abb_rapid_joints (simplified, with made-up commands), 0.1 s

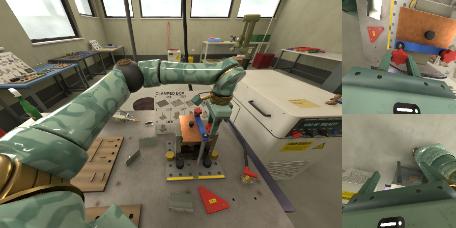R joints 48 119 -53 129 -101 83 -74, 267 -481 251, -1 0 -100, -91 42 1, 110. L joints 109 23 -94 87 -116 111 151, 517 95 294, -1 1 -100, 84 54 0, 39. Torso joints 312. Base. Head 33 37. Camera 149 47 612, 67 44 -60, 55 -84 0
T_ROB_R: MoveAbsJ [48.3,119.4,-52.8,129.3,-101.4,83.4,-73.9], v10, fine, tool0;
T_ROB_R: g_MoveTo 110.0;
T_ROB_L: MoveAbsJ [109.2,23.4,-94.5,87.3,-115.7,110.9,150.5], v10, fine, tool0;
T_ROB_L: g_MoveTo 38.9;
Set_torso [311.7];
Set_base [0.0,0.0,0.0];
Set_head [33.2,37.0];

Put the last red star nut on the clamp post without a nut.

T_ROB_R: MoveAbsJ [48.3,119.5,-52.8,129.3,-101.3,83.4,-73.9], v10, fine, tool0;
T_ROB_L: MoveAbsJ [108.3,22.7,-94.3,86.3,-116.4,110.1,152.6], v80, fine, tool0;
T_ROB_L: g_MoveTo 29.7;
